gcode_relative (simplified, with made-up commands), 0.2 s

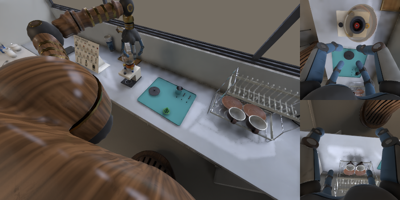R 364 -469 1303, 0 0 -100, 61 79 0, 195, tips 0 -110 179, 109 0 179, 0 109 179, -109 0 179. L 624 574 1210, 1 1 -100, 63 77 1, 65, tips 0 41 179, 43 0 179, 0 -43 179, -43 0 179. Base. Camera 93 41 1648, 47 33 -82, 57 -82 0

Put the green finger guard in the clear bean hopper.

T1 G91 G1 X0.4 Y0.0 Z-0.1
T2 G91 G1 X-11.7 Y-41.2 Z-16.8 A0.0 B0.0 C0.0 S42.9
T2 M100 (thumb) 0.0 -7.9 0.0
T2 M100 (index) -7.3 0.0 0.1
T2 M100 (middle) 0.0 7.3 0.1
T2 M100 (ring) 7.3 0.0 0.1
